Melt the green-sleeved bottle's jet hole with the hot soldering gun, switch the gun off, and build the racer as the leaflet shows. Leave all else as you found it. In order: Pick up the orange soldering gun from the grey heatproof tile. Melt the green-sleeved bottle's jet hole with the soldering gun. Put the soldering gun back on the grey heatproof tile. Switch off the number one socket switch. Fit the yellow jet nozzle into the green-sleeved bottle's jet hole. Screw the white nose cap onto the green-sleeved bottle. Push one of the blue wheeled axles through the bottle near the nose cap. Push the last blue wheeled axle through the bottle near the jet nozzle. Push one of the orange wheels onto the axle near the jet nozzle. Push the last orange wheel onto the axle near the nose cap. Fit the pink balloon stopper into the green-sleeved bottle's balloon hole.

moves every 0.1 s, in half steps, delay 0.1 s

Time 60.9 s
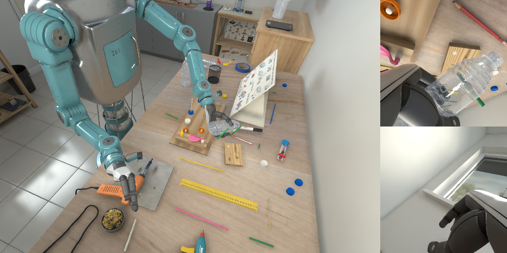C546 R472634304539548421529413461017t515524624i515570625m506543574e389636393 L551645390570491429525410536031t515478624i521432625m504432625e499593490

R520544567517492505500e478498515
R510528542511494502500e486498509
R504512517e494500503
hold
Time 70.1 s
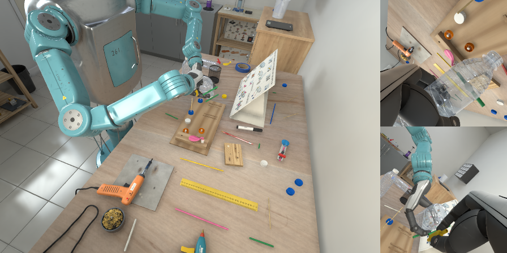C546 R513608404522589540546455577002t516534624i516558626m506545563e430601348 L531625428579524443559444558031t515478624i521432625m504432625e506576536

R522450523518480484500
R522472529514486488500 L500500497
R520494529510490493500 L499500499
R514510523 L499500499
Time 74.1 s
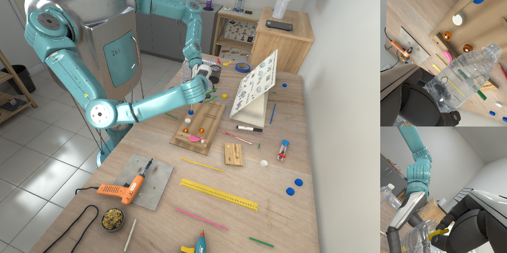C546 R522608420524579557525438574001t515535624i517557625m506545563e441605361 L532627429579525444559445559022t520472623i522434624m504436624e506577536

R498496493 L494488492
R497490489
R495488487
R495488490
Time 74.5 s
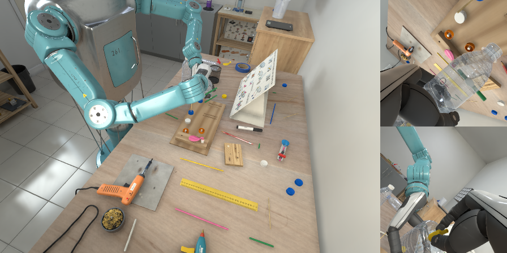C546 R522606418524579557526439575001t515535624i517557625m506545563e441604360 L531626428579525443560445559022t518472623i522434624m504436625e506576535

R498490496
hold
hold
R500496497
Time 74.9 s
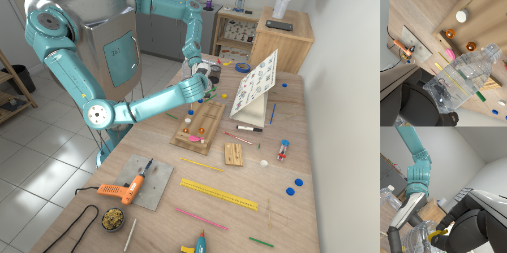C546 R521606418524579557526439575001t515535624i517557625m506545563e441604359 L531625427578525443560446559021t517472623i521434624m504436625e506576535

hold
R501500499
R503504503 Lt503477493m501507497
R502508507
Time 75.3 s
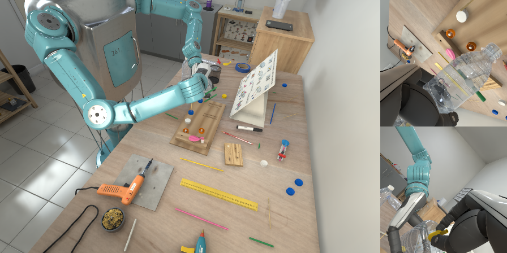C546 R521606418524579557526439575001t515535624i517557625m506545563e441604359 L531625427578525443560446559021t517471623i521434624m504436625e506576535

R503514511
R503516511
R505520513
R505524513
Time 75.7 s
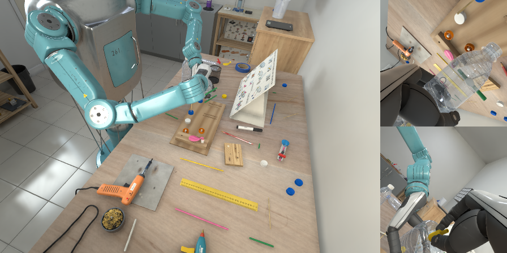C546 R522607419524579557526438575001t515535624i517557625m506545563e441605361 L531626428579525444560445559022t520472623i522434624m504436624e506576535

R505526515
R503526514
R503526514
Lt497476492
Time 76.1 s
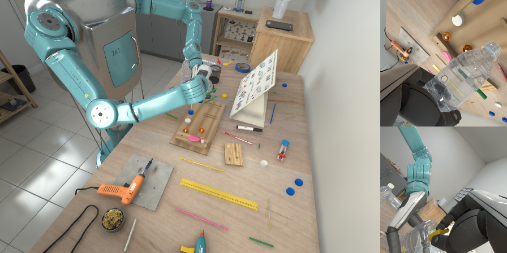C546 R523609421524579557525438574001t515535624i517557625m507545563e441605362 L532628429579525444559445559021t522472623i522434624m504436624e506577536

hold
hold
R499514504
R497508497
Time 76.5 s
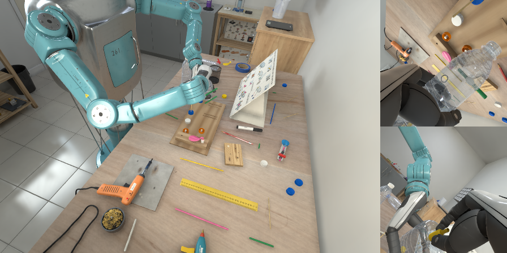C546 R523609421524579557525438574001t515535624i517557625m506545563e441605362 L532628429579525444559445559021t522472623i522434624m505437624e506577536

R495496490
R494488486
R494484486
R495486487
